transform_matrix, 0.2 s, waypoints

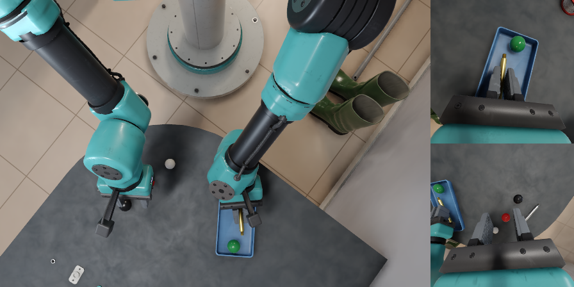R 676 -148 954, 42 -4 -91, -10 -99 0, 40. L 731 80 829, 71 4 -70, 5 -100 0, 11. Camera 651 25 1759, -10 0 -100, 4 100 0
right matrix: 0.901 -0.102 0.422 0.676 -0.094 -0.995 -0.040 -0.148 0.424 -0.003 -0.906 0.954; gripper: 0.040
left matrix: 0.698 0.049 0.714 0.731 0.034 -0.999 0.036 0.080 0.715 -0.001 -0.699 0.829; gripper: 0.011

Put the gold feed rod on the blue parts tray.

right matrix: 0.901 -0.102 0.422 0.676 -0.094 -0.995 -0.040 -0.148 0.424 -0.004 -0.906 0.954
left matrix: 0.698 0.050 0.714 0.730 0.034 -0.999 0.037 0.080 0.715 -0.001 -0.699 0.828; gripper: 0.024
